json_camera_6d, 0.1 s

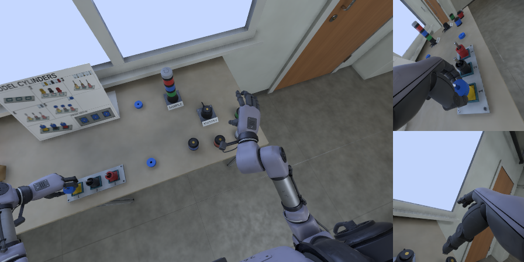R 150 -87 636, -12 -42 90, 24 -89 -39, 96, tips 15 -12 123, 26 105 124, 5 106 125, -16 106 122, -40 102 103. L -560 253 728, -1 36 93, -78 58 -24, 37, tips 16 -21 124, 23 -73 125, 5 -73 125, -12 -43 56, -28 -40 51. Base. Camera 1685, 0 -36 -93
{"right": {"position": [0.150, -0.087, 0.636], "rotation": [-0.963, -0.166, -0.210, 0.238, -0.891, -0.386], "gripper": 0.096, "thumb": [0.015, -0.012, 0.123], "index": [0.026, 0.105, 0.124], "middle": [0.005, 0.106, 0.125], "ring": [-0.016, 0.106, 0.122], "little": [-0.040, 0.102, 0.103]}, "left": {"position": [-0.560, 0.253, 0.728], "rotation": [0.629, 0.727, -0.275, -0.777, 0.582, -0.238], "gripper": 0.037, "thumb": [0.016, -0.021, 0.124], "index": [0.023, -0.073, 0.125], "middle": [0.005, -0.073, 0.125], "ring": [-0.012, -0.043, 0.056], "little": [-0.028, -0.040, 0.051]}, "base": [0.000, 0.000, 0.000]}

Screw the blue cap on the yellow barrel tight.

{"right": {"position": [0.150, -0.087, 0.636], "rotation": [-0.963, -0.165, -0.212, 0.237, -0.892, -0.385], "gripper": 0.096, "thumb": [0.015, -0.012, 0.123], "index": [0.026, 0.105, 0.124], "middle": [0.005, 0.106, 0.125], "ring": [-0.016, 0.106, 0.122], "little": [-0.040, 0.102, 0.103]}, "left": {"position": [-0.560, 0.253, 0.730], "rotation": [0.173, 0.916, -0.362, -0.985, 0.159, -0.068], "gripper": 0.022, "thumb": [0.017, -0.042, 0.119], "index": [0.022, -0.062, 0.123], "middle": [0.005, -0.062, 0.122], "ring": [-0.012, -0.043, 0.056], "little": [-0.027, -0.040, 0.051]}, "base": [0.000, 0.000, 0.000]}
